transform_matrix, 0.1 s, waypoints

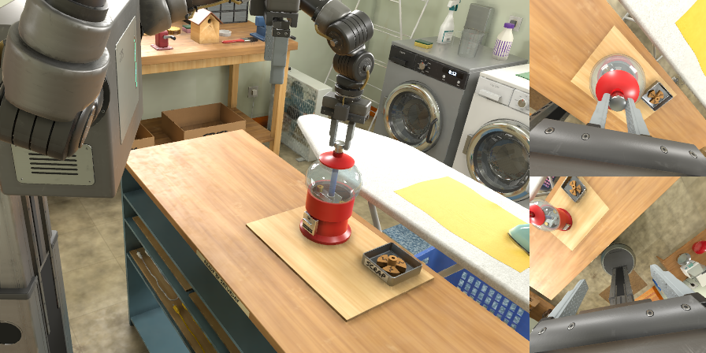R 379 -78 579, 0 0 -100, 0 -100 0, 110. L 608 269 280, 0 0 -100, 87 -50 0, 28. Base. Camera 283 -896 828, 11 87 -49, 99 -7 8
right matrix: 1.000 -0.001 0.000 0.379 -0.001 -1.000 0.000 -0.078 0.000 0.000 -1.000 0.579; gripper: 0.110
left matrix: 0.498 0.867 0.003 0.608 0.867 -0.498 0.002 0.269 0.003 0.002 -1.000 0.280; gripper: 0.028
base: 0.000 0.000 0.000

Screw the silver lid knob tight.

left matrix: 0.496 0.868 0.003 0.607 0.868 -0.496 0.001 0.269 0.002 0.002 -1.000 0.281; gripper: 0.023
base: 0.001 0.000 0.000
